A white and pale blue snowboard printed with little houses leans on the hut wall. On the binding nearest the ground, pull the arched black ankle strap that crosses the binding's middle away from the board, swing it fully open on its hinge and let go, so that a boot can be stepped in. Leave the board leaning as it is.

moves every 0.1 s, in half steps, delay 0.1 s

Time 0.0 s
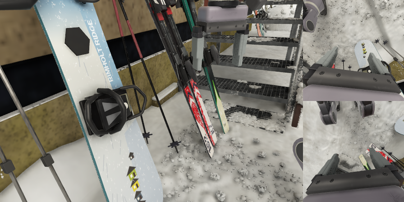C525 R662521451500600500403500476094e733476464 L535537376499600500403499477094e587477427

hold
L490504508506494504500
L471510521514488512500
L449520536519482519500
L430530552521478521500
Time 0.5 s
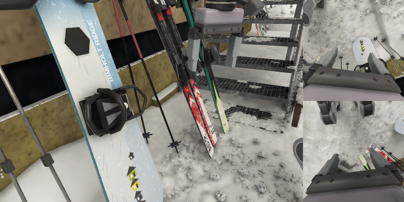C525 R662521451500600500403500476094e733476464 L531539379493600507404495471094e586477426

L418536557521478523500
L414538559523480523460
L414538557523480523460
L414538557523478523487
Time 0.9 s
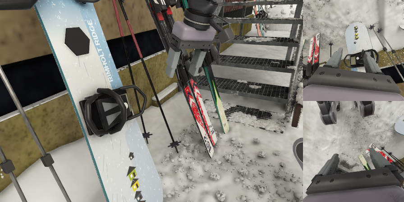C525 R662521451500600500403500476094e733476464 L511548393473594522413486453054e581480424

L414540555523478523500
L416542553523478523500
L416542551523478523500
L416544549521478523500
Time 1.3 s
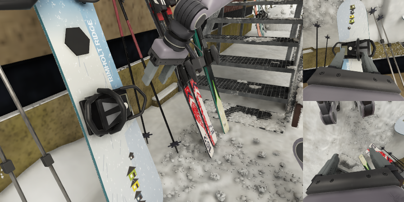C525 R662521451500600500403500476094e733476464 L493557405454583532425483436052e576486422

L416548547521478523500
L418550543523478523500
L431542534521480523500
L453528520519482521500
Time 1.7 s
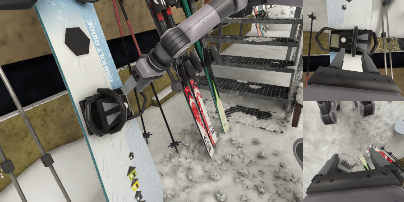C525 R662521451500600500403500476094e733476464 L476567415436568536439484422052e570497419

L476514509513486516500
hold
L498500502
L500500500500500500500
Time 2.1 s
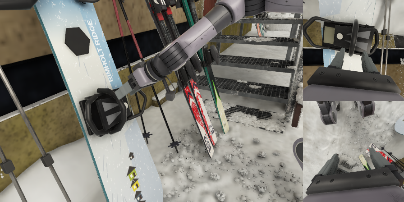C525 R662521451500600500403500476094e733476464 L472569416429561536445485418052e570500419

L500500500
L492506510
L477516525502500500500
L467524527
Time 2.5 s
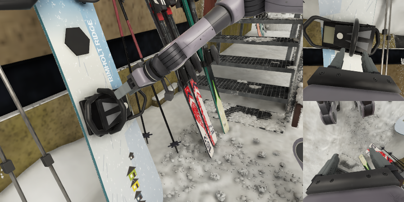C525 R662521451500600500403500476094e733476464 L470570419429561537445486417052e569502418

L467526519
L476520513
L484514509500500500460
L490508504500500500460
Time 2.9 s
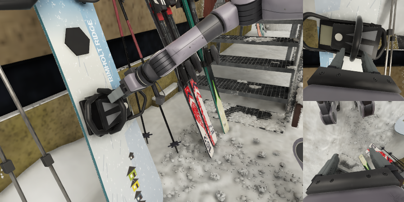C525 R662521451500600500403500476094e733476464 L465575422429560537446486417052e565507414

L496504502500500500460
hold
hold
hold
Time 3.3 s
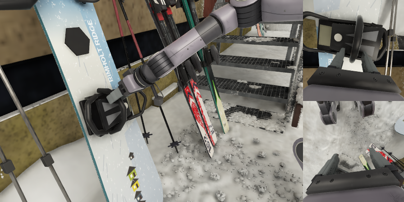C525 R662521451500600500403500476094e733476464 L464575423429560537446486417052e565508414

hold
L500500500500502500462
hold
hold
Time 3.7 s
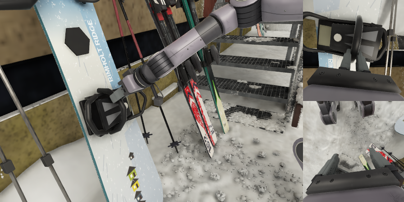C525 R662521451500600500403500476094e733476464 L464575422429560537445486417020e565508414

L506502496500500500500
L516506489
L533514475498500498500
L547524464496500494500
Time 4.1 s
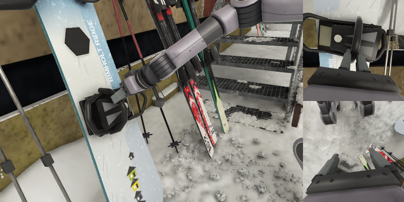C525 R662521451500600500403500476094e733476464 L466576421429559538445486417020e566508415

L556538458
L558550454494498492500
L554564454
L548572456492498492500
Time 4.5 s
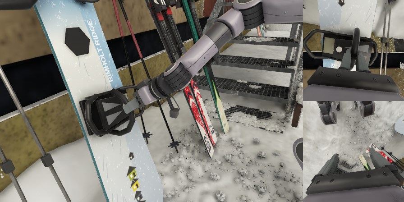C525 R662521451500600500403500476094e733476464 L478585411430561537445487418020e569511418

L539580461492498492500
L531586465494500492500
L523590471494500492500
L515594475494498492500
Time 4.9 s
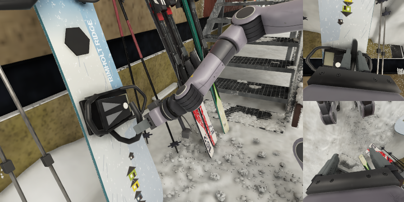C525 R662521451500600500403500476094e733476464 L485602404432565535445487417020e570522416

L505594482494498492500
L494592490494500494500
L484576497
L480558503496500496500
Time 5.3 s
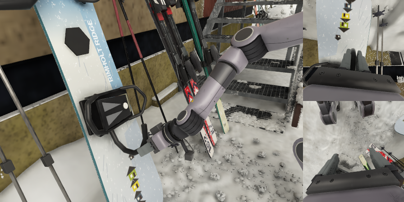C525 R662521451500600500403500476094e733476464 L485620400434568533445487418020e569535408

L482536505
L484520507
Le502512490
L488508508
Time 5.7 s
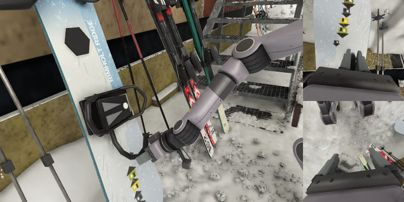C525 R663521451499600500403499476094e733476464 L484625400435569533444487418020e569539404

hold
hold
L488508508500498500532
hold
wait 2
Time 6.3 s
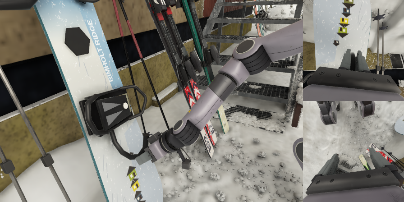C525 R662521451500600500403500476094e733476464 L484625401435569533445487418027e569540404

L496504504498498498500
hold
L500502502498500496540
L514486497498500496540
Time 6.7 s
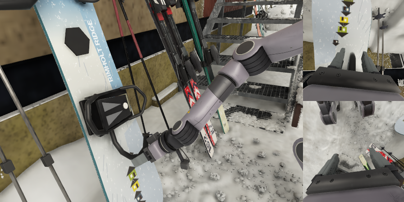C525 R662521451500600500403500476094e733476464 L483625401434568532445486417065e569540403

L530464487498498498513e501458540
L547436478
L559422472
L561412472
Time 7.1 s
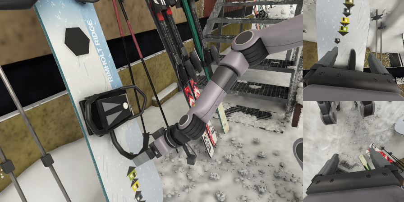C525 R662521451500600500403500476094e733476464 L491616398435569531446486417094e571529414

L559412472
L551422476
L539436481
L520464489
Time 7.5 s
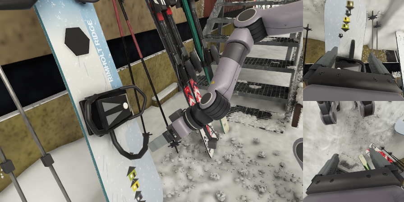C525 R662521451500600500403500476094e733476464 L502598392435569531446486417094e574517422

L506488496
hold
L500500500
hold
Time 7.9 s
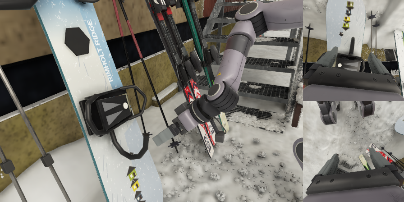C525 R662521451500600500403500476094e733476464 L504595391435569531446486417094e574516422

hold
hold
hold
hold
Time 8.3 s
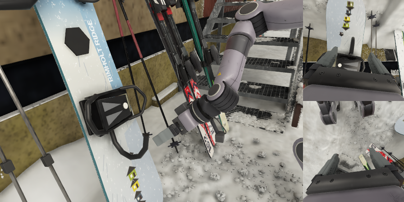C525 R662521451500600500403500476094e733476464 L504595391435569531446486417094e574516422

hold
hold
hold
hold
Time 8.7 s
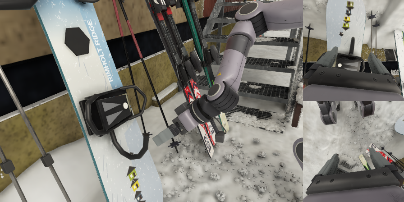C525 R662521451500600500403500476094e733476464 L504595391435569531446486417094e574516422

done
